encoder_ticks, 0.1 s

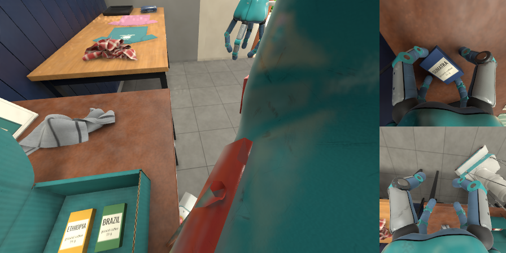R joints 8 121 -52 129 92 -38 -67, 212 -516 184, 1 0 -100, -2 100 0, 78, tips 0 -49 123, 33 0 123, 0 43 123, -30 0 123. L joints 44 64 -77 53 -81 54 -111, 433 579 13, -1 0 -100, -27 -96 1, 75, tips 0 47 123, 43 0 123, 0 -42 123, -43 0 123. Torso joints 564. Base. Head -58 52. Camera 116 -64 351, 33 -52 -79, -85 -53 0
2133,3422,1453,3516,3091,1620,1282,78,0,-49,123,33,0,123,0,43,123,-30,0,123,2551,2776,1167,2653,1125,2667,780,75,0,47,123,43,0,123,0,-42,123,-43,0,123,564,0,0,2048,1388,2640

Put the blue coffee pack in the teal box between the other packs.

2133,3422,1453,3516,3091,1620,1282,78,0,-50,123,32,0,123,0,42,123,-29,0,123,2551,2776,1167,2653,1125,2667,779,66,0,42,123,43,0,124,0,-37,123,-42,0,123,564,0,0,2048,1390,2640
